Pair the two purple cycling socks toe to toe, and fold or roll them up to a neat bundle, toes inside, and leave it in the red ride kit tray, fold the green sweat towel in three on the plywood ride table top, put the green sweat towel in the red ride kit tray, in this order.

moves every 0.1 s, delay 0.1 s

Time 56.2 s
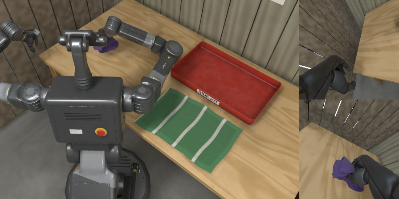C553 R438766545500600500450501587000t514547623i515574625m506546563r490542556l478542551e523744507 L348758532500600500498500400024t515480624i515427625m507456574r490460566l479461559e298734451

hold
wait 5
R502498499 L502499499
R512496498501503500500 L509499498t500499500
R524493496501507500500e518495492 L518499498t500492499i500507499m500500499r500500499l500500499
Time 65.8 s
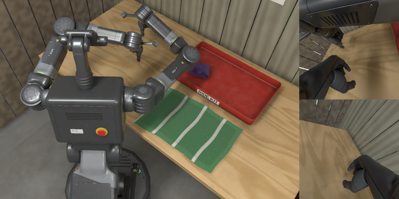C553 R486763572500600500505500600019t515523625i516570626m506543574r490540566l478539560e539742497 L483763521500600500496500400019t515477625i516430625m506456575r490460566l479461560e403711508

hold
R500499499500499500500
hold
hold
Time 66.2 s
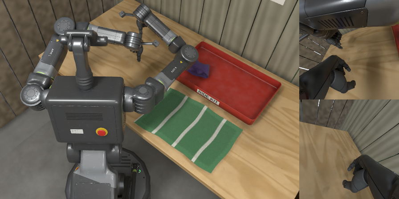C553 R485763572500600500504500600019t515523625i516570626m506543574r490540566l478539560e539742497 L483763521500600500496500400019t515477625i516430625m506456575r490460566l479461560e403711508

hold
R499498499 B498499498
B493495491
B484489480
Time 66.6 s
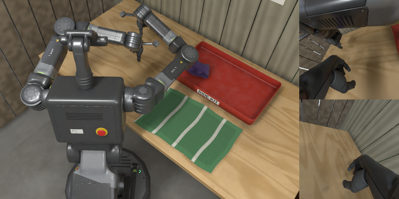C553 R487764571500600499505501600019t515523625i516570626m506543574r490540566l478539560e540742495 L484763520500600500495500400019t515477625i516430625m506456575r490460566l479461560e405711507

B475482469
B467477460
B460473452
B454469445
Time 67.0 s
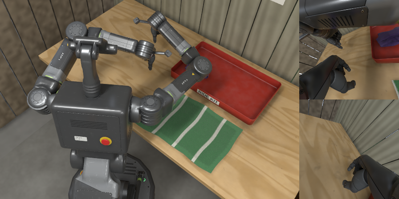C553 R513763550500600500516500599019t515523625i516570626m506543574r490540566l478539560e558742469 L505763499500600500484500401019t515477625i516430625m506456575r490460566l479461560e424711496

B448466438
B446465434
B443463430
B442463430
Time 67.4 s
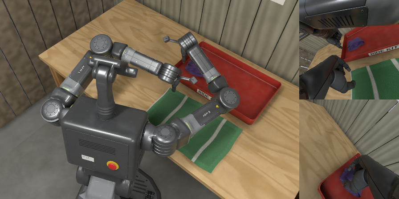C553 R552763508499600500535500594019t515523625i516570626m506543574r490540566l478539560e579742420 L534763460500600500465500406019t515477625i516430625m506456575r490460566l479461560e454711472

B442462431
B444464433
B448466437
B452469442
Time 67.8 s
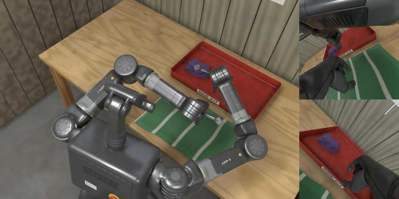C553 R582763457499600500553500585019t515523625i516570626m506543574r490540566l478539560e592742366 L555763414500600500447500415019t515477625i516430625m506456575r490460566l479461560e479711443

B458472450
B465476458
B473481467
B481487476
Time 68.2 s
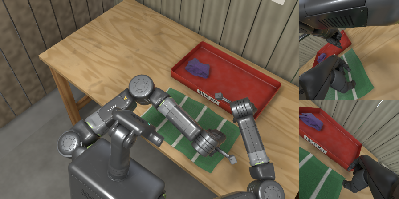C553 R596763421499600500564500577019t515523625i516570626m506543574r490540566l478539560e594742330 L563763382500600500436500423019t515477625i516430625m506456575r490460566l479461560e491712420

B490493486
hold
hold
hold
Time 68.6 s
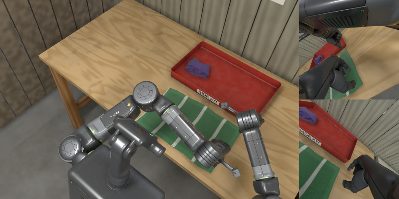C553 R598763416499600500566500575019t515523625i516570626m506543574r490540566l478539560e593742324 L564763377500600500435500424019t515477625i516430625m506456575r490460566l479461560e494712417

hold
hold
hold
hold
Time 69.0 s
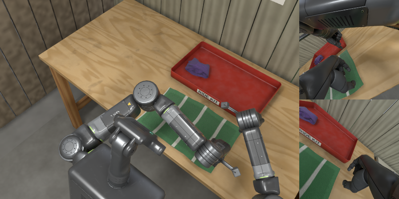C553 R598763415500600500566500575019t515523625i516570626m506543574r490540566l478539560e594742323 L565763376500600500434500424019t515477625i516430625m506456575r490460566l479461560e494711416

hold
R498510504 L498510502
R498521507 L498521504
R498535512 L498534508
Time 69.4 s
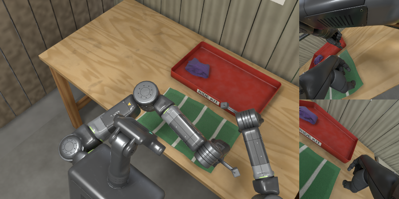C553 R598767416499600500566500575019t515523625i516570626m506543574r490540566l478539560e593744324 L564767377500600500434500424019t515477625i516430625m506456575r490460566l479461560e494714417

R498539514 L498540510500499500500
R497539512 L497539508e503534509
R497531508 L497532504e503537508
R498524503 L498524501e503534505
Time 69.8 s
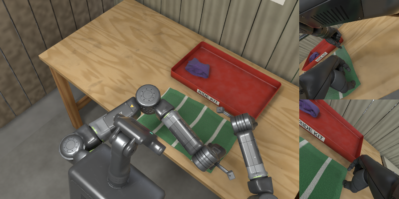C553 R597781421499600500566501575019t515523625i516570626m506543574r490540566l478539560e592750326 L564781380500600500435500424019t515477625i516430625m506456575r490460566l479461560e495721420

R499518500 L498517500e502523502
L499509500
R499504499
Rt500501500i499500500 Li499499501
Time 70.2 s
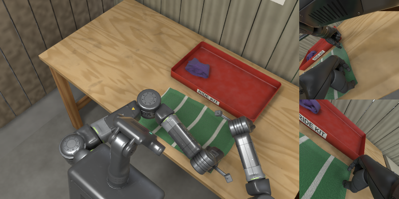C553 R597786421500600501566500576019t515523625i516570626m506543574r490540566l478539560e592753326 L564786381500600500435500424018t515476624i515430625m506456575r490460566l479461560e495731421

hold
hold
R499504499t500506500i500494500 L500503501t501495500i500504500
R498504497 L500503502i500505500
R498504496i500494500 L501503503i500505500
